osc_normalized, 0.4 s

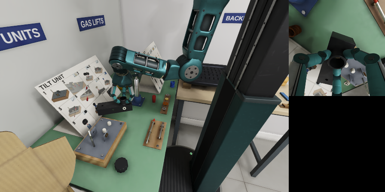R 394 5 140, 7 4 -100, -18 98 3, 30, tips 0 -22 152, 20 12 151, -21 12 152. Base. Camera 197 517 529, 14 -81 -57, -99 -16 -1

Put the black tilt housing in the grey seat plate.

[0.138, 0.278, 0.261, 0.051, -0.054, 0.632, 0.80, 0.000, 0.000, 0.000, 0.000, 0.000, 0.000, 0.000, 0.000, 0.000, 0.000, 0.000, 0.000]
